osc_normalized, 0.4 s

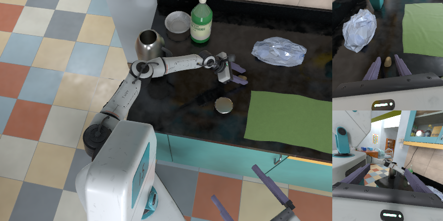R 307 -111 460, -2 100 -7, 100 2 -1, 128. L 741 277 22, 62 -36 -70, -50 -87 0, 51. Camera 128 -137 1279, 16 35 -92, 83 -55 -6

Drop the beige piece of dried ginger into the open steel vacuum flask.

[0.000, 0.000, 0.000, 0.000, 0.000, 0.000, -1.00, 0.006, 0.000, -0.003, 0.000, 0.000, 0.000, 0.26]
